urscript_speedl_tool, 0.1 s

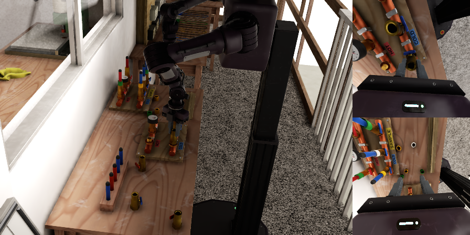R 8 841 1920, 0 100 0, 100 0 -10, 46. L 50 978 1506, 0 100 0, 82 0 -58, 25. Base. Camera 1097, 3 51 86, 100 -6 0

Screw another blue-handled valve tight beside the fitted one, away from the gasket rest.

speedl(in_tool([0.000, 0.000, 0.000, 0.00, 0.00, 0.00]), a=5) # right
rq_move(148) # right
speedl(in_tool([0.000, -0.001, -0.004, 0.00, 0.00, 0.22]), a=5) # left
rq_move(253) # left
set_base([0.000, 0.000, 0.00])
